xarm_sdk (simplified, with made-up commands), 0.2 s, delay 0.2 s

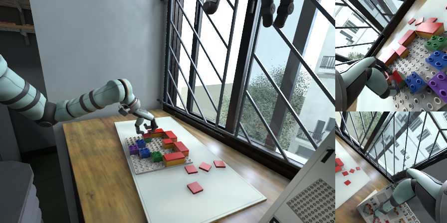R 470 -170 403, 0 0 -100, 100 0 0, 81, tips 13 -10 103, 18 89 104, 3 90 105. L 525 248 46, 0 1 -100, -99 11 1, 8, tips 14 -24 91, 15 -53 92, 5 -36 63. Camera 296 -316 356, 47 82 -33, 88 -48 5
right.set_servo_cartesian([469.5, -170.1, 402.5, -179.9, 0.0, 90.0])
right.set_gripper_position(850)
right.move_thumb(12.6, -10.3, 103.3)
right.move_index(17.8, 89.0, 104.3)
right.move_middle(3.4, 89.6, 105.3)
left.set_servo_cartesian([524.6, 248.2, 45.9, 179.7, 0.6, -96.1])
left.set_gripper_position(84)
left.move_thumb(14.3, -24.4, 90.9)
left.move_index(14.6, -53.4, 91.7)
left.move_middle(5.4, -36.4, 62.6)

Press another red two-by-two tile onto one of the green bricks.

right.set_servo_cartesian([469.6, -170.1, 402.5, -179.8, 0.0, 90.0])
left.set_servo_cartesian([524.3, 247.8, 38.4, 179.7, 0.6, -96.1])
left.set_gripper_position(56)
left.move_thumb(14.5, -26.2, 90.4)
left.move_index(14.8, -51.5, 91.2)
left.move_middle(4.5, -36.4, 61.9)
